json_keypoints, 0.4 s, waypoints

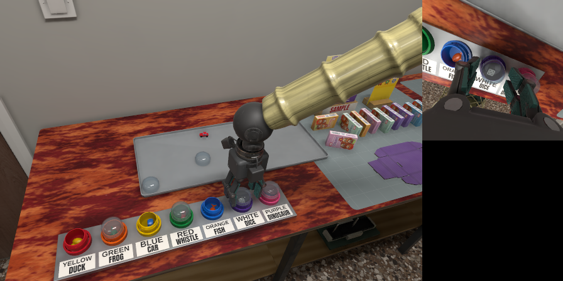R 633 -112 65, 0 -1 -100, 4 -100 1, 61. Camera 238 147 647, 70 -29 -66, -35 -94 3
{"arm": {"points": [632.7, -110.7, 185.5, 631.1, -71.4, 65.0, 634.0, -152.7, 65.9]}}

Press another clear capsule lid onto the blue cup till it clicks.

{"arm": {"points": [641.2, -116.8, 204.1, 639.7, -77.2, 83.7, 642.5, -158.6, 84.5]}}
